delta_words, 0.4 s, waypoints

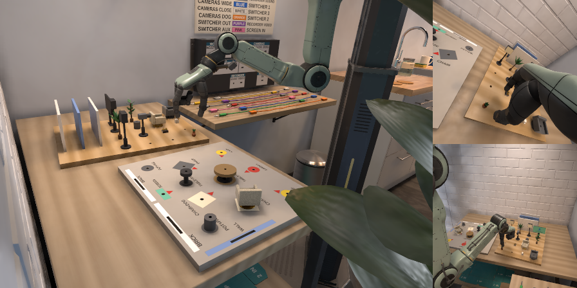R -79 301 954, -3 100 -2, -94 -3 -35, 39, tips 19 16 149, 19 96 150, 8 53 89, -13 48 80. Base. Camera 397, 2 40 92, 100 -5 0

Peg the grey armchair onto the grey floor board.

R left 78 up 9 away 145 tipaway 1 ccw 6 open 1t500500500i501499499m500500500r500500500 B500500500
